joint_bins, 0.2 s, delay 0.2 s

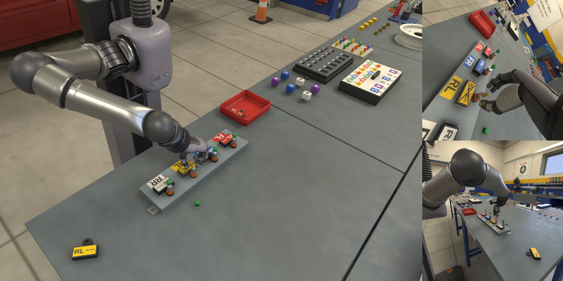R joints 138 59 34 108 140 47 123, 452 -160 927, -1 -1 -100, 26 97 -1, 27, tips 13 19 105, 20 59 106, 6 59 105, -8 34 55. Torso joints 714. Base. Camera 852 -548 1524, -49 55 -68, 72 69 4

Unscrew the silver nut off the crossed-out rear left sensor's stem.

127 126 124 129 127 121 130 88 128 128 128 128 128 128 128 128 128 128 128 128 128 128 128 128
